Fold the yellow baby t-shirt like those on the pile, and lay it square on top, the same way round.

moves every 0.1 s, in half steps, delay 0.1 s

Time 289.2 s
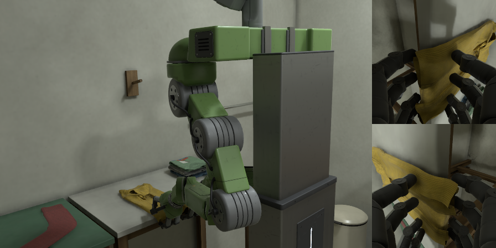C511 R487640564443564552540577450044t519471647i518530647m482531647r482470647e594604560 L470640550461564566460424550042t519529647i518471647m482469647r482530647e522584439

R500504500t500528489i500462484m500462483r500538484e500500500 L500502500t500478493i500531488m500531489r500469489e493504496
R501500498t500528488i500463481m500463481r500537481e500500500 L501500498t500479492i500529488m500529488r500471488e496500495
R501498498t500522491i500466483m500470486r500528486e500500500 L502496501502500501500t500485495i500525490m500519493r500481493e496498495
R500500500498500499500t500519492i500463479m500473487r500526487e498500499 L500496500t500487495i500528487m500518493r500483493e494498494
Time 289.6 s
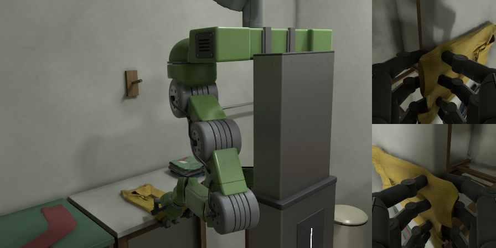C511 R487640564443564552540577451016t519487641i518519646m482511640r482490640e594604560 L470641550461564566460423550017t519515643i518481645m482488642r482511641e520585438

R499500497t500520491i500461476m500472486r500527486e498500499 L501496498t500487496i500530486m500518493r500482493
R499498497t500521490i500459474m500471484r500529484e497500501 L503496499t500486494i500532483m500520491r500481491
R502498497t500522489i500458472m500469483r500531482e496500499 L503494499t500485494i500534482m500521490r500479490
R503496495t500522489i500457471m500468482r500531481e496500499 L504494498t500484493i500536480m500523489r500478489
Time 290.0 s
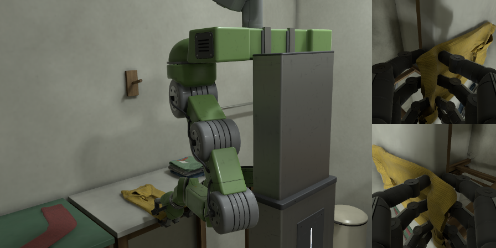C511 R488640564442564551541577451013t519490642i518519648m482510641r482491642e595603560 L471640549460563567460423550014t519512643i518481647m482490642r482509642e520585436

Rt500522489i500456470m500468481r500531480e496500499 L505494496t500483493i500537479m500524488r500477488
R504496493m500467481r500532480 L506492494t500483493i500539477m500526487r500475487
R506494492i500455469m500467480 L506492494t500482491i500541475m500527485r500474485
R507492490t500522488r500532479 L507492493t500481490i500543473m500529484r500473484
